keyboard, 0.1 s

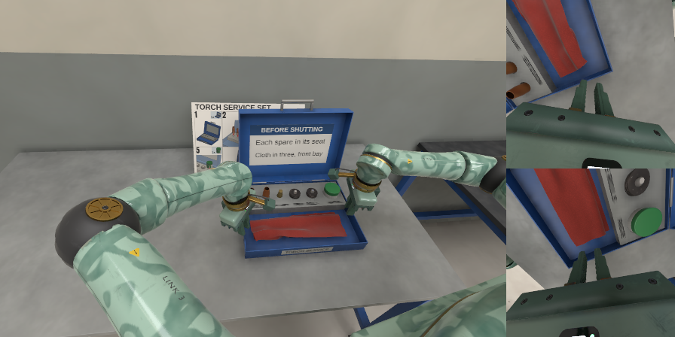R 331 578 449, 4 100 7, 7 -7 100, 16. L 3 599 382, 15 99 0, -49 7 -87, 16. Base. Camera 688, 4 69 73, 100 -5 0

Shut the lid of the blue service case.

R> a10 r18 w15 i2 q1 j1 L> a21 r9 s3 j1 z12
